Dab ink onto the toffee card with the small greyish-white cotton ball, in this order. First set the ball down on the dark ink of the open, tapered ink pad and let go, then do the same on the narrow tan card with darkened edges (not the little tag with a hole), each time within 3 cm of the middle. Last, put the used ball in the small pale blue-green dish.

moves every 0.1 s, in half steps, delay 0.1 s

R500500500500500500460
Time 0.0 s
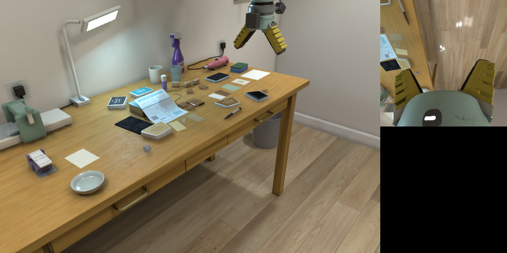C529 R547556455501600499577499437087e563508492

R489504500500498500460
R472510499502492501460
R451520498505478502460
R433528499512458503464e463522470
R421532500514446504500e457518463
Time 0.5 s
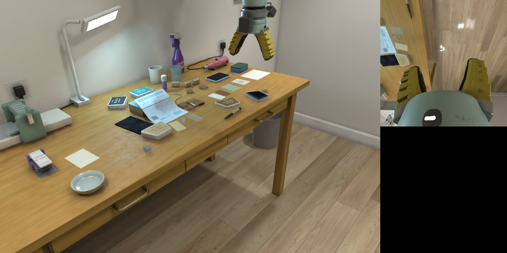C529 R539559455499600502584502446070e560510490

R419532499515442505500e456518465
R418530498515440507500e455520469
R418530497515438505500e454520471
R418530497515438505500e454520475
R420532497514438504500e457518479
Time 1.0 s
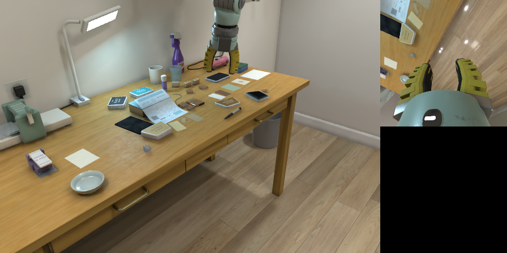C529 R518568454490599514599511498046e548516481

R420532497513438506500e457518483
R418530497513440506500
R418530497513440506500
R418530497513440506500
R420532497515438507500
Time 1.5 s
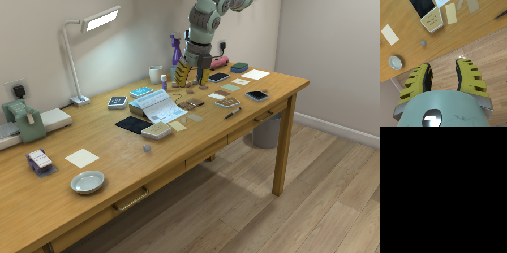C529 R496576453476596517585512552046e535522477

R420532497515438507500
R418532497513438506500
R421532496513438506500
R419530495513440506500
R419530495513440506500
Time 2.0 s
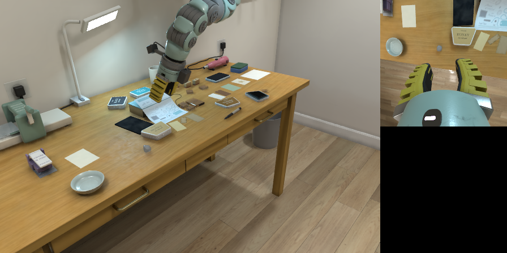C529 R474585452462592513543505590046e521529477

R427526496509454504500
R447520496503472503500
R468510494499488502500
hold
R498500499
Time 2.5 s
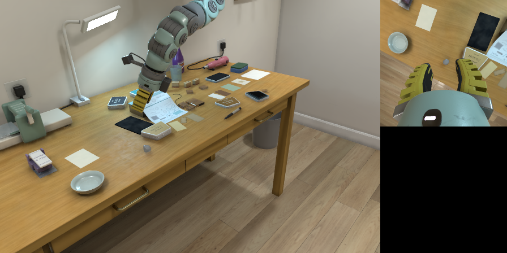C529 R459591451457590507516499599046e508532478

hold
hold
R501504498e503506499
R500516500e503516499
R500530500e500532500
R499544502e499542502
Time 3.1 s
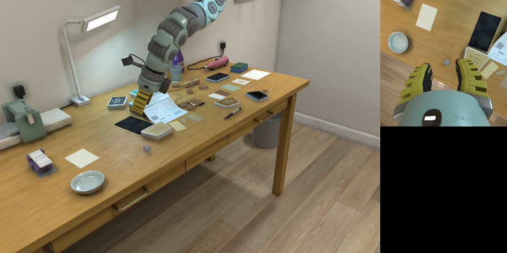C529 R460592451457590507516500599046e508534478

R500554500e497546501
R500554500e497546501
R501548498e500544500
R501542498e503542499
R502542501e502544501
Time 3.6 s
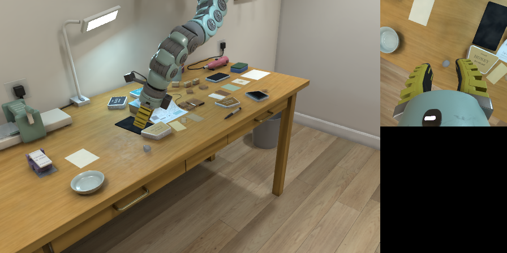C529 R459605451457590507516500599046e507545478

R500542500e502544501
R500544500e502544501
R500540500e502542501
R500532500e504540500
R500518500e504526500
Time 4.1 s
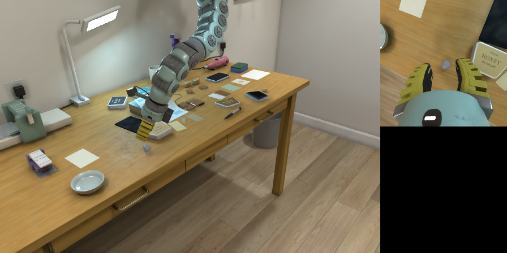C529 R459616451457590507516500599046e508557478

hold
hold
hold
hold
hold
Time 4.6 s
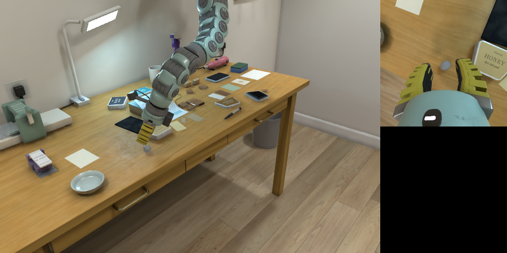C529 R459618451457590507516500599046e508560478

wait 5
R500502500
R500514500
R500526500
R498538499
R500544500
R497536501
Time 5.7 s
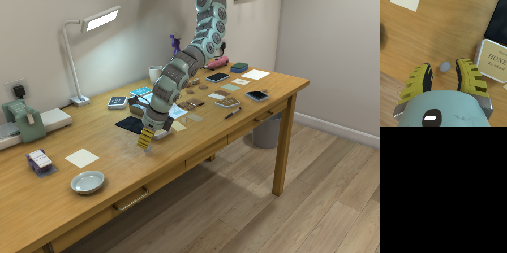C529 R459624451457590507516500599046e506561478

R499524502
R502512501
R501504498
hold
hold
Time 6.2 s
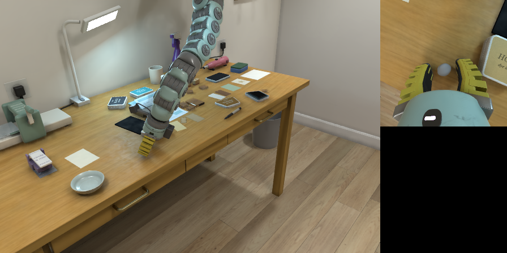C529 R459629452457590507516500599046e503562477

R500500500500500500469
hold
R500500500
hold
hold
hold
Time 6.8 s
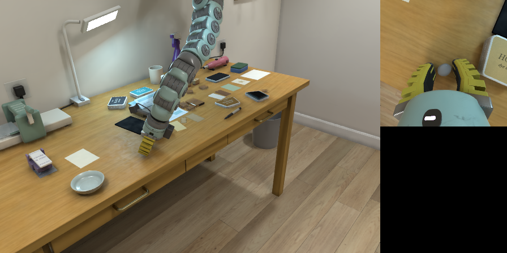C529 R459629452457590507516500599031e502562477

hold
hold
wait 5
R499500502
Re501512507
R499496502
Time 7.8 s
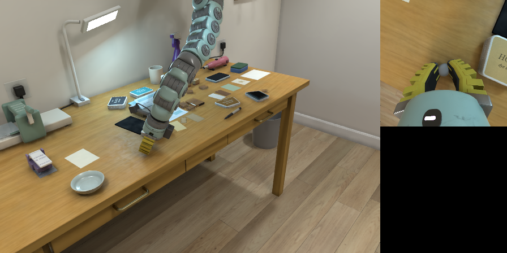C529 R459629452457590507516500599017e503562477

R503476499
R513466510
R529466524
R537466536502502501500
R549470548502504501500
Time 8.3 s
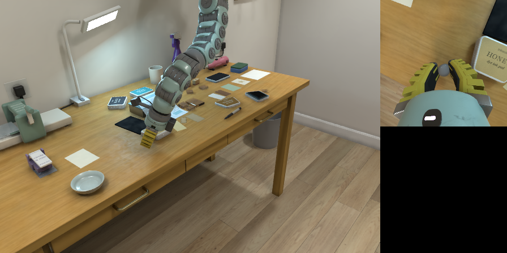C529 R462623454457590506516501599023e508564483

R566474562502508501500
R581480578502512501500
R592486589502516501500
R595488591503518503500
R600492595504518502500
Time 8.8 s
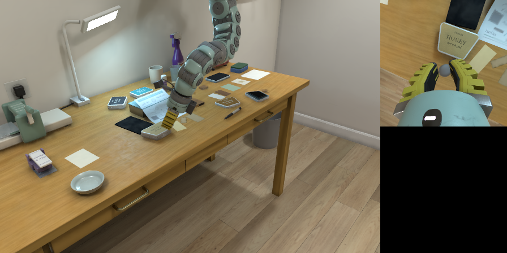C529 R480617471457590509523501597023e526567500

R598494594502518501500
R596496595502518501500
R593498592504518502500
R584500586503516503500
R575500577503514503500
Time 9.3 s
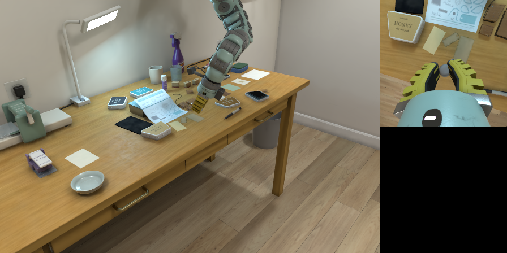C529 R506615495459590516537501593018e545561523

R571500571502514501500e522460558
R572500569500514500500e506462560
R573502572502514501500e494466558
R580502575502514501500e488476552
R589504581502516501500e481484548
